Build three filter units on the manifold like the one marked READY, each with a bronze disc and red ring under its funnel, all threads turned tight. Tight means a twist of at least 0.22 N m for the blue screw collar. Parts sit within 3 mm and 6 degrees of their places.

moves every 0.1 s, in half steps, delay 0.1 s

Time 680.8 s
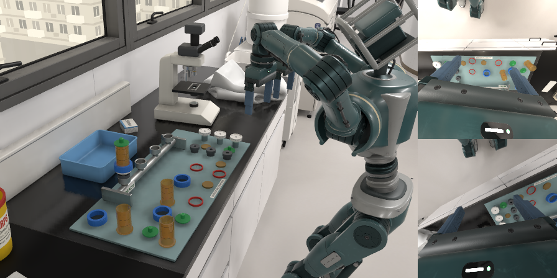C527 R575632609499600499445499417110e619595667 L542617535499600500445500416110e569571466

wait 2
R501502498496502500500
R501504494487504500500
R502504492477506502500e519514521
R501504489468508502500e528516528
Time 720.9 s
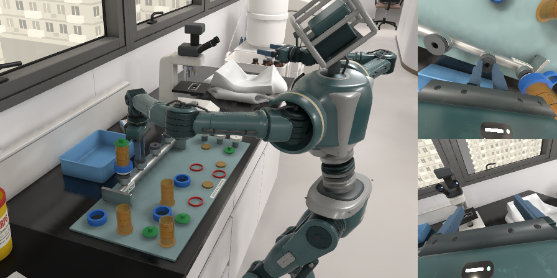C527 R569616712419500558558500581110e685615661 L446679563499600500478500402022e487615501

L498546499
hold
hold
L498536499
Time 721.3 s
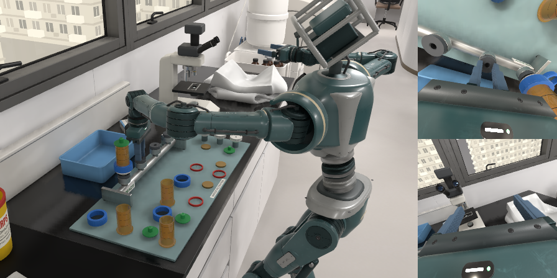C527 R569616712419500558558500581110e685615661 L446680563499600499478499402022e487616501

L498524499
L498512499
L498502499
L498498499
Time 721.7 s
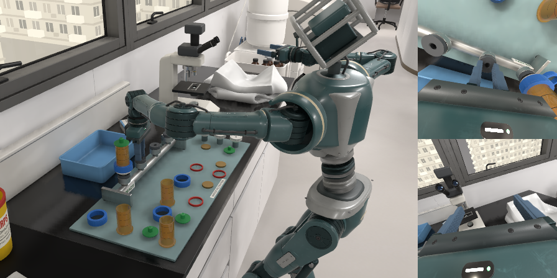C527 R568617712419500558558500581110e685615661 L446680563500600499479499402022e487616501

L500492500
L506480505
L512468513502500501540
L529466531500500500540
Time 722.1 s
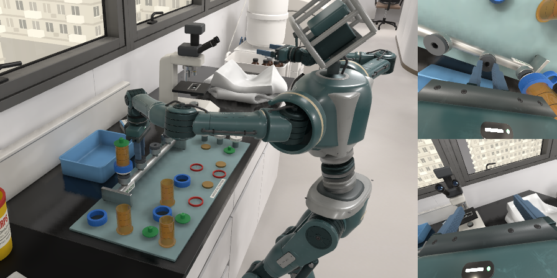C527 R568616712419500558558500581110e685615661 L446678563500600500478500402022e487615501

L548470551500502500540e499476524
L565478567
L573486573
L577494578
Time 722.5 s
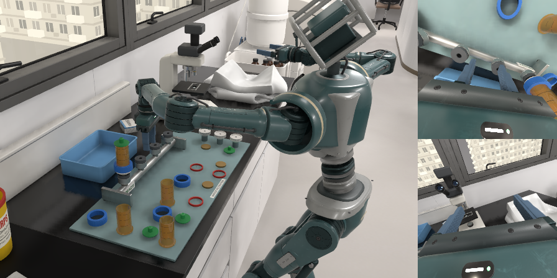C527 R568616713419500558558500581110e685616661 L458672575499600500478500403059e487611507

L578498580
L578502580499500497500
L578502580
L577506578
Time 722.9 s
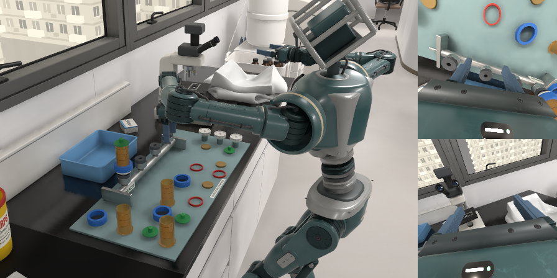C527 R568616713419500558558500581110e685616661 L472671590500600500478500403067e486610516

L577508578e511494571
L576510579e515496575
L575510581e520502580
L576514579e524506580
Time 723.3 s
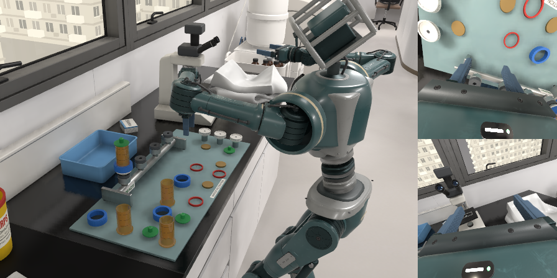C527 R568616713419500558558500581110e685616661 L491673609500600500478500402067e490610537

L575514577e531504581
L575516577
L572518575
L563520566
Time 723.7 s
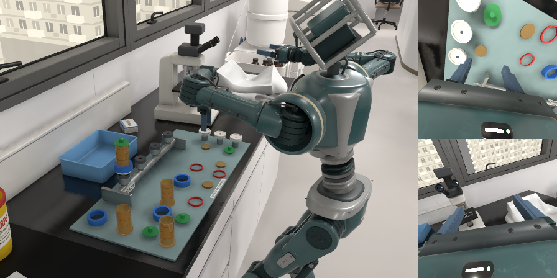C527 R568616712419500558558500581110e685616661 L507676626500600500478500403067e498611554

L553522554
L538522540
L525522526
L512516513
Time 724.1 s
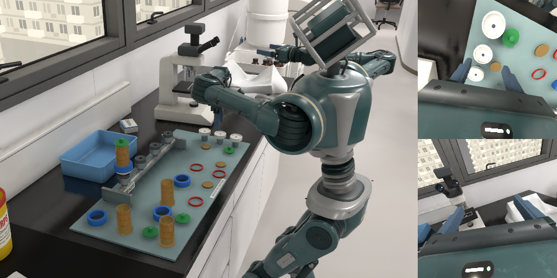C527 R568616713419500558558500581110e685616661 L517680636500600500478500403067e503614563

L503508504
hold
L500502500
hold
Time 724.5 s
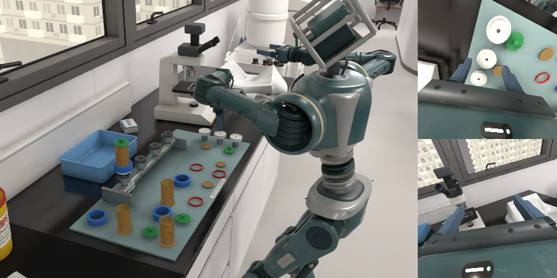C527 R568616712419500558558500581110e685616661 L518682637500600500478500403067e505615564

hold
hold
L500508500
L499520502
L499536502
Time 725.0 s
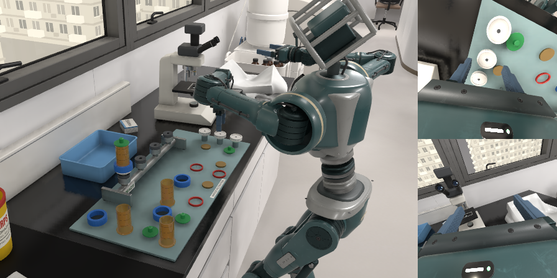C527 R568616712419500558558500581110e685616661 L518684637500600500478500403067e505617565

L501544503
L502538501
L500524500500498500500
L498512499
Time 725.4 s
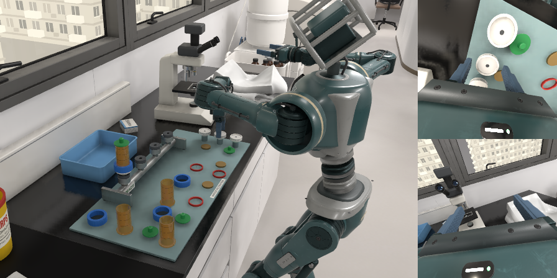C527 R568616713419500558558500581110e685616661 L518691638500600500478500403067e505621565

L500504500
hold
L500500500500500500479
hold
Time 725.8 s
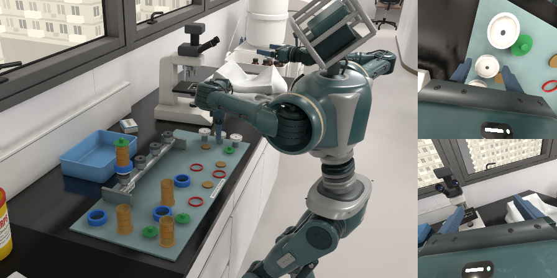C527 R568616713419500558558500581110e685616661 L518692638500600500478500402067e505621565

hold
hold
hold
hold
L500500500500500500495
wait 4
L500496500500500500490
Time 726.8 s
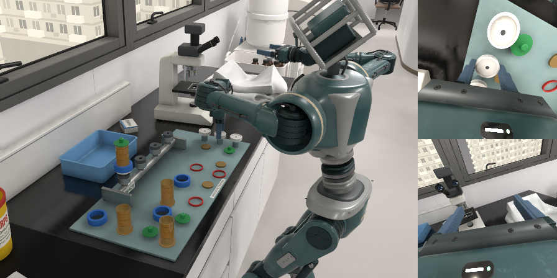C527 R568616713419500558558500581110e685616661 L518693638500600500478500402050e505621565

L500492500
L500480500
L500468500
L498448499
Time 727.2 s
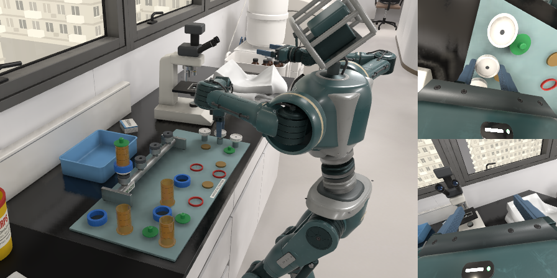C527 R568616713419500558558500581110e685616661 L518690638500600500478500402049e505620565

L493432496
L474426489
L452430480
L432436470
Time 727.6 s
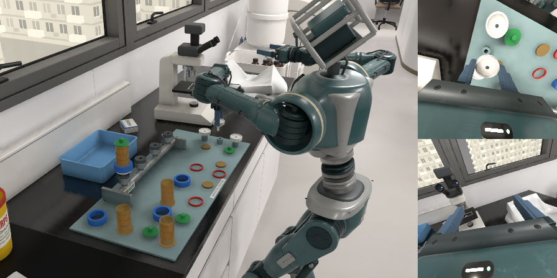C527 R568616713419500558558500581110e685616661 L513674635500600500479500402049e503612561

L422444464
L415450463
L412456462
L410462461
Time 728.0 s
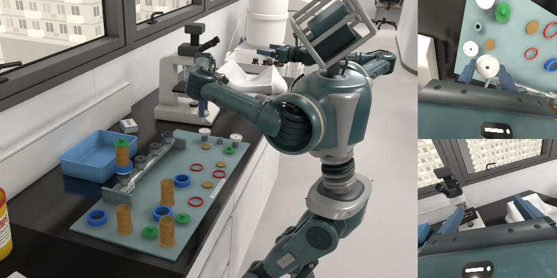C527 R568616713419500558558500581110e685616661 L495663628500600500479500402049e497607552

L410466461
L412470462e490486472
L415474463
L422484467502502501500
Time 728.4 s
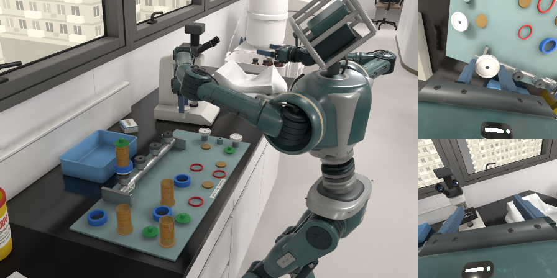C527 R568616713419500558558500581110e685615661 L476656619501600500479500402049e495605547

L434496471
L455506479499500502500
L472512488
L487510495
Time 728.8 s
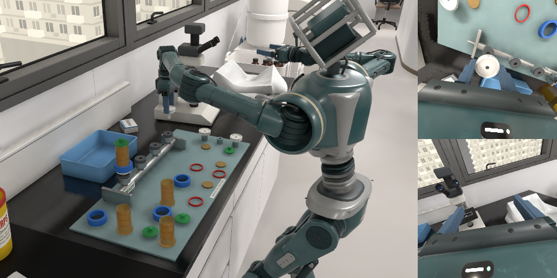C527 R568616712419500558558500581110e685616661 L466656615500600500478500402049e494606545

L494506499
L500502500
hold
hold
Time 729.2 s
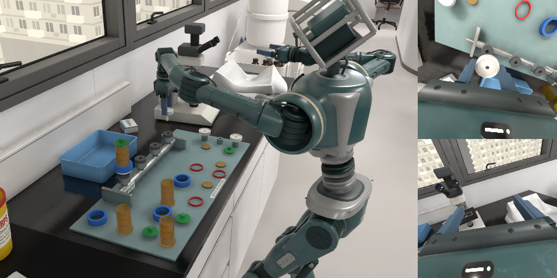C527 R568616713419500558558500581110e685616661 L465657614500600500478500402049e494607545

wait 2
L500510500
L500522500
L500538500
L500550500
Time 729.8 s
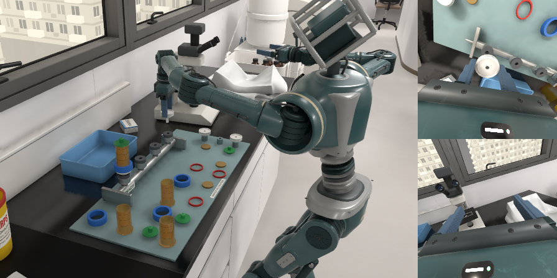C527 R568616713419500558558500581110e685616661 L465660614500600500478500402049e493608545

L500556500
L500556500
L500548500
L500542500
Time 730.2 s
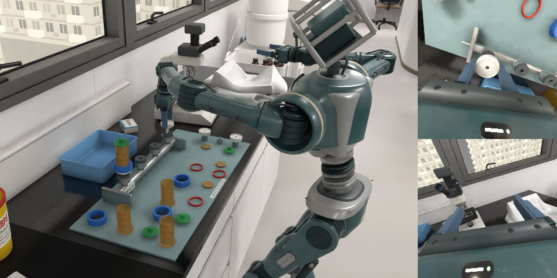C527 R568616713419500558558500581110e685616661 L465673615500600500478500402049e492614544

L498532499
L498522499
hold
L498508499500500500500
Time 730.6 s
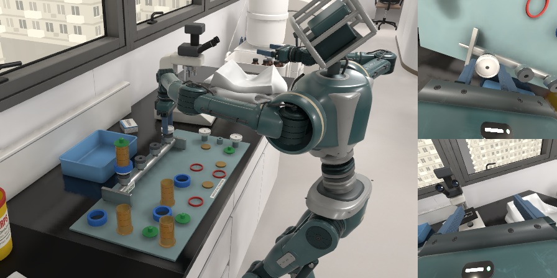C527 R568616712419500558558500581110e685615661 L466677615500600500478500402049e492616545

hold
hold
L498506499500500500513
L498502499
L498500499
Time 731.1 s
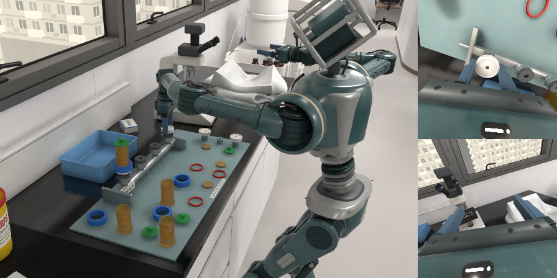C527 R568616712419500558558500581110e685616661 L466677615500600500478500402051e492616544

L500490500
L502478501
L504466502500500500505
L516458513
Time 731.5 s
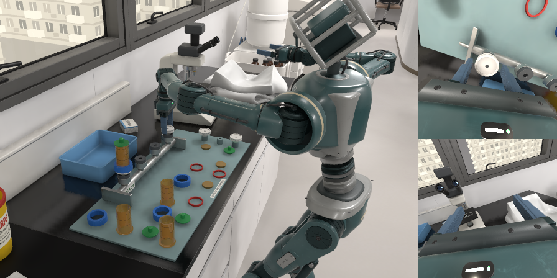C527 R568616713419500558558500581110e685616661 L465675614500600500478500402062e492615544

L535458529
L557472547
L569494558
L578512562498500499500
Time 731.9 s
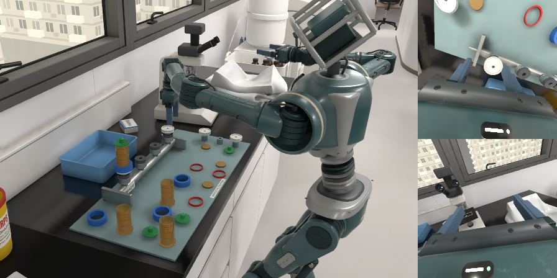C527 R568616712419500558558500581110e685616661 L472667620500600500478500402067e494612548

L581522566
L581530566
L576536561
L566538552
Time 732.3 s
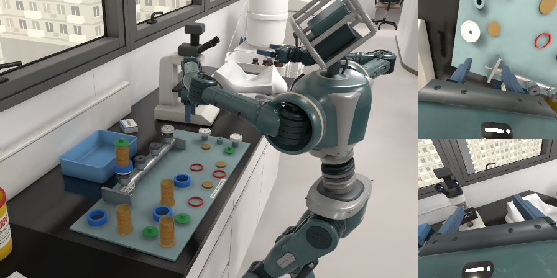C527 R568616713419500558558500581110e685616661 L489671634500600499478500402067e501614560

L552540542
L535536529
L520530517
L508518506
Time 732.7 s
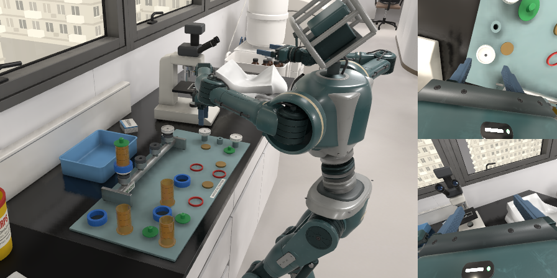C527 R568617713419500558558500581110e685616661 L501680643500600499478499402067e509619569

hold
L500502500
hold
hold
L500510500
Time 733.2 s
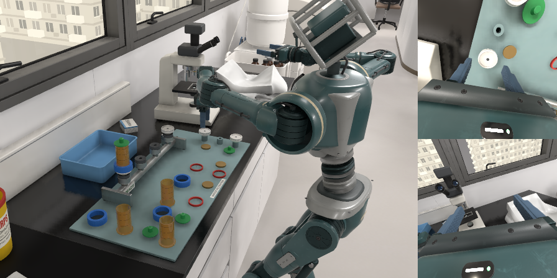C527 R568616713419500558558500581110e685616661 L502682644500600500478500402067e509620569

L499522497
L499538497
L498546499
L500540500
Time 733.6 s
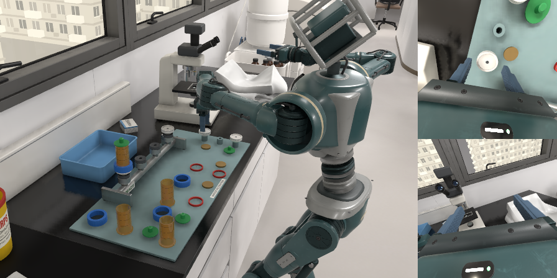C527 R568616712419500558558500581110e685616661 L502688644500600500478500402067e509622569

L500524500
L502510501
L502504501
hold
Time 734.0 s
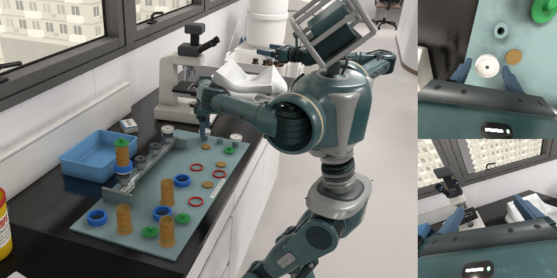C527 R568616713419500558558500581110e685616661 L502693644500600500478500402067e510625570

L500500500500500500479
hold
hold
hold
hold
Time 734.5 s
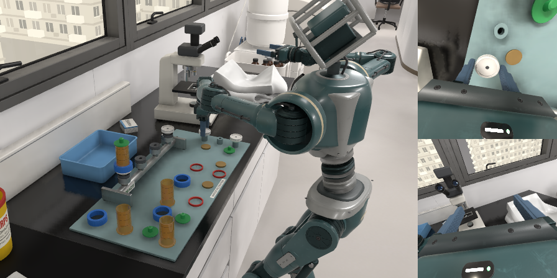C527 R568616713419500558558500581110e685616661 L502693644500600500478500402050e510626570

hold
L500500500500500500495
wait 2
L500496500500500500490
L500492500e499488497
L500480500
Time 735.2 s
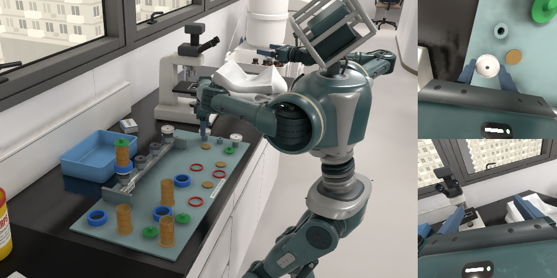C527 R568616713419500558558500581110e685616661 L502692644500600500478500402049e510625570

L498466499
L499446497
L495434493
L479430476
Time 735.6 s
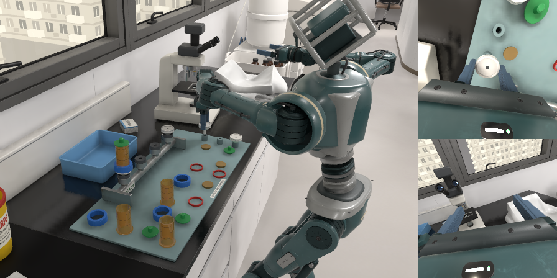C527 R568616713419500558558500581110e685616661 L502683643500600500478500402049e509621569

L462432456
L449440438
L442450430
L439456426
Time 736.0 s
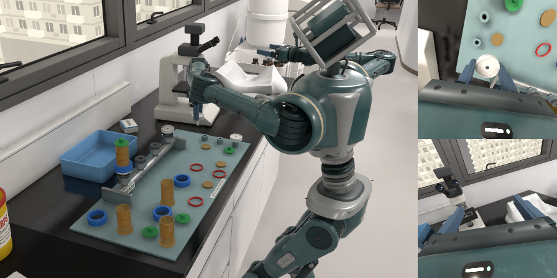C527 R568616712419500558558500581110e685616661 L491669631500600500478500402049e499611556

L437460425
L436466423
L436468423
L436470423500500500500
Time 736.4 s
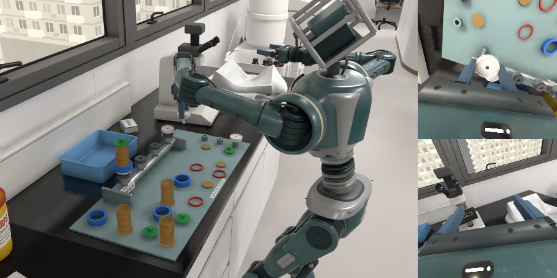C527 R568616713419500558558500581110e685616661 L478661615500600500478500402049e492607541

L434474422e483484433
L434478422
L437482425
L443488435
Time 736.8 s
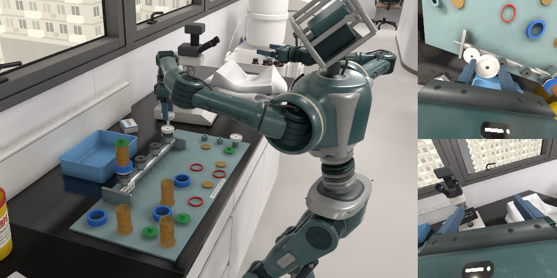C527 R568616712419500558558500581110e685616661 L464656598500600500478500402049e488605527

L452496444
L466506460
L479512476
L490512488
